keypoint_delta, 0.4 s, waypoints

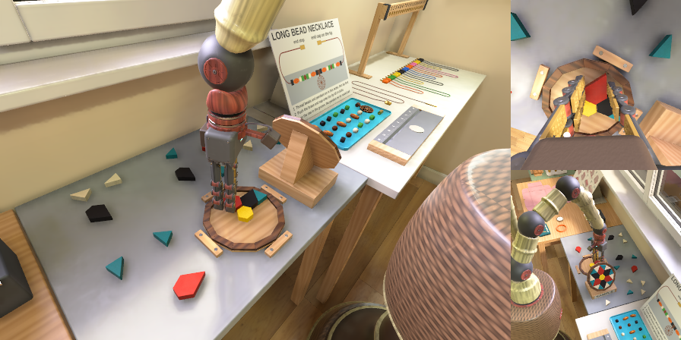R -37 403 393, 0 100 0, 24 0 97, 36. Camera 1202, 3 64 77, 100 -5 0

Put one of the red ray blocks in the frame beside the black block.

R500507501501499504499499495
